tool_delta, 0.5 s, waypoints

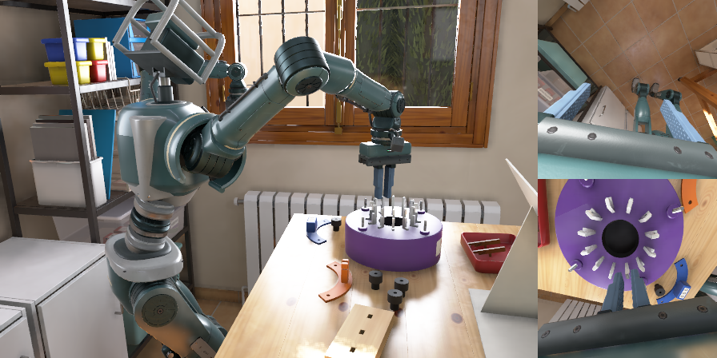R 260 335 1048, -2 100 -2, -96 -2 -28, 13. L -111 278 1650, 0 100 0, 48 0 -88, 110. Base. Camera 465, -1 27 96, 100 3 0

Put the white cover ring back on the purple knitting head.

R577568475500501475529 L500500500 B500500500
